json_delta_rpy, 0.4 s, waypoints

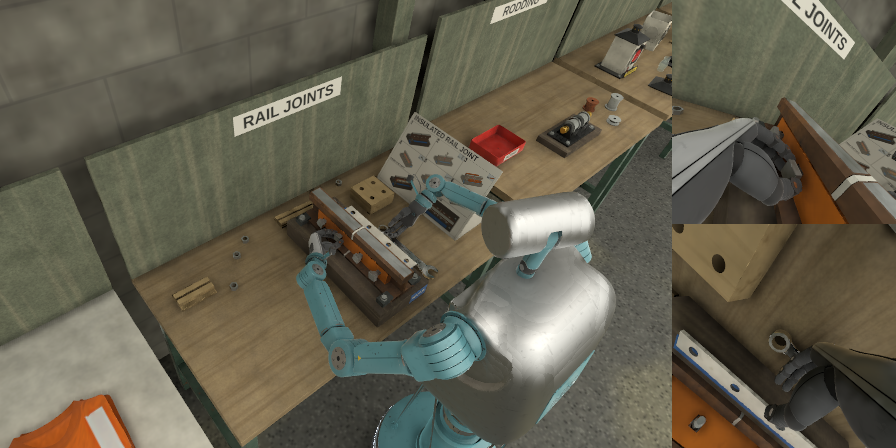R 569 -162 73, -1 100 -5, 0 -5 -100, 30, tips 15 24 125, 24 69 125, 7 69 125. L 621 49 116, -1 -94 -34, -100 0 3, 20, tips 15 -28 124, 24 -63 126, 6 -63 125. Base. Camera -119 795 1329, 48 -48 -74, -64 -77 8

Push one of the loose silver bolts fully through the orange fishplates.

{"right": {"position": {"x": -0.3, "y": -0.1, "z": 0.3}, "thumb": {"thumb_x": 0.1, "thumb_y": 0.8, "thumb_z": -0.5}, "index": {"index_x": 0.0, "index_y": 0.1, "index_z": 0.0}, "middle": {"middle_x": 0.0, "middle_y": -0.3, "middle_z": 0.2}}, "left": {"position": {"x": 0.7, "y": -1.3, "z": 2.1}, "rotation": {"roll": 0.1, "pitch": -1.6, "yaw": -0.4}, "grip": 0.06, "thumb": {"thumb_x": 2.2, "thumb_y": -21.7, "thumb_z": -6.9}, "index": {"index_x": -2.3, "index_y": 13.0, "index_z": -4.2}, "middle": {"middle_x": -0.4, "middle_y": 9.8, "middle_z": -3.9}}}
